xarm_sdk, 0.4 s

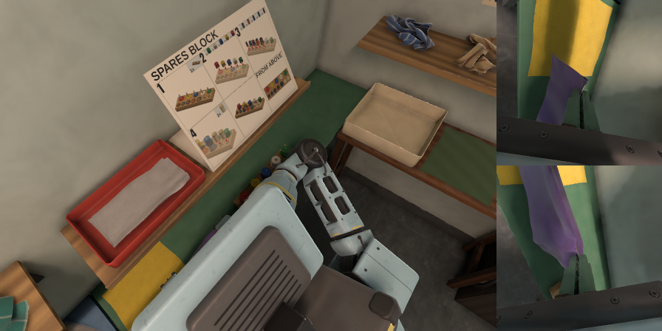R 465 -96 178, 63 0 -78, 78 0 63, 2. L 460 97 180, 63 0 -78, 78 1 63, 2. Base. Camera 195 27 969, 38 -38 -84, -76 -64 -6
right.set_servo_cartesian([465.4, -95.9, 178.4, 141.0, 0.0, 90.3])
right.set_gripper_position(19)
left.set_servo_cartesian([459.6, 96.6, 179.5, 141.1, 0.2, 90.4])
left.set_gripper_position(18)
base.move(0.0, 0.0, 0.0)

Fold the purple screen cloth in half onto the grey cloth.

right.set_servo_cartesian([465.6, -96.2, 178.3, 141.0, 0.0, 90.3])
right.set_gripper_position(0)
left.set_servo_cartesian([459.8, 96.5, 179.5, 141.1, 0.2, 90.5])
left.set_gripper_position(22)
base.move(0.0, -0.2, 0.0)
